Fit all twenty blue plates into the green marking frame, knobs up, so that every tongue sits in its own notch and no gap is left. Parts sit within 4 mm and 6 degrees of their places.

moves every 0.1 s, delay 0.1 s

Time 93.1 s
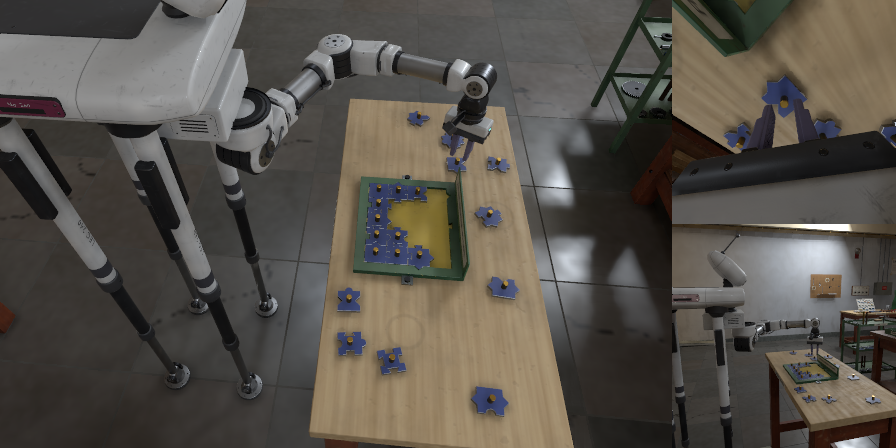C551 R585723482500600500416500554026e503672518

R500507500
R500513500
R500514500
R499511500500500500474
R499506500
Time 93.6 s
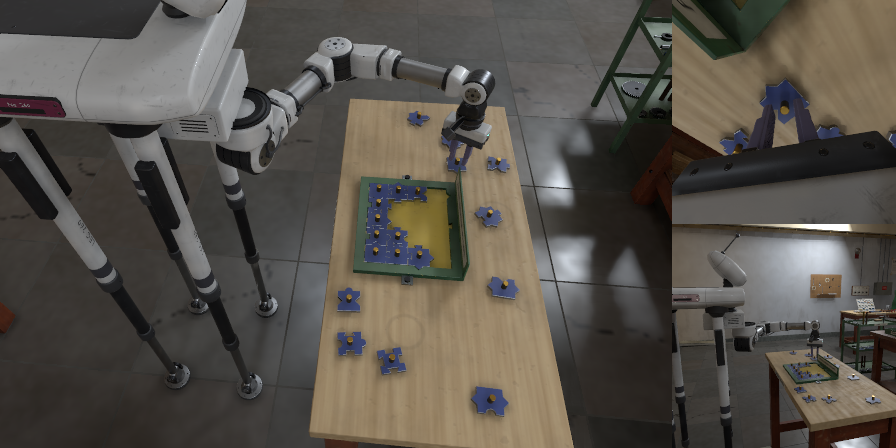C551 R585728482500600500416500554026e503674518

R500502500
hold
hold
hold
R500499500
R500493500
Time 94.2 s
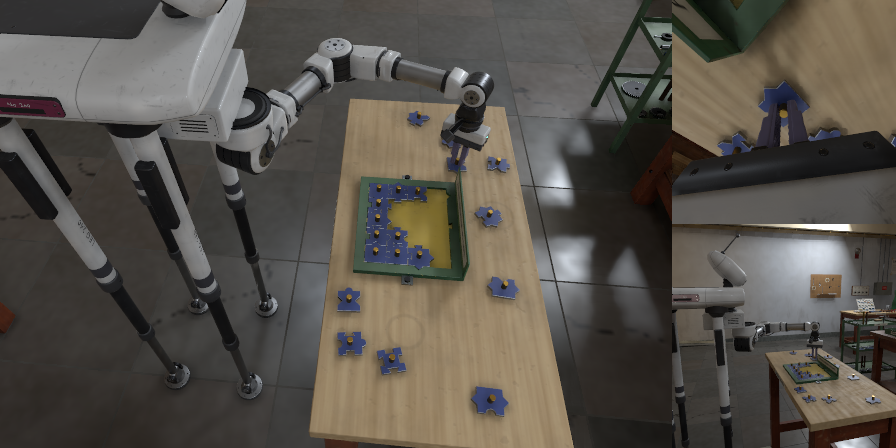C551 R585729482500600500416500554011e503675518

R500485500
R500472499500499500500
R499462496500495500500
R496457486500485500500e504481495
R493459476500474500500
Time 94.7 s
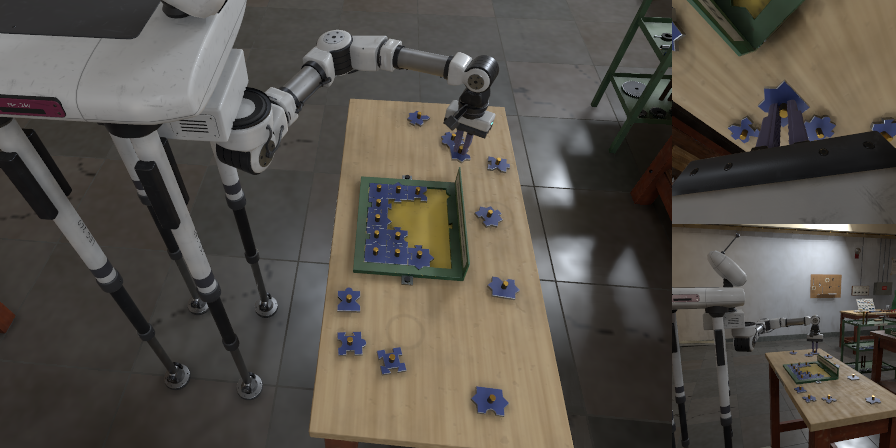C551 R585716481500600500413500549011e503669517

R491468468500464500500
R489479463500459500500
R489489461500457500500
R489496461500456500500
R489500462499456500500
